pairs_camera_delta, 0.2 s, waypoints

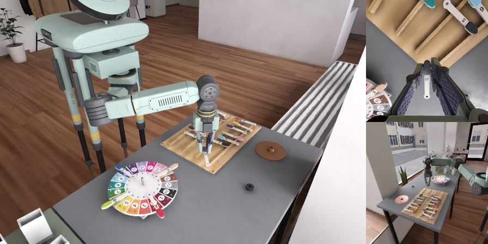R 81 94 969, 1 83 56, 100 -5 7, 17. Base. Camera 690, -1 -83 -55

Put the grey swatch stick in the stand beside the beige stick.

position x=-27 y=+21 z=-50 rotation rx=-0.1 ry=+31.7 rz=+21.4 grip=-5 | base forward=+0 left=+0 turn_left=+0.0
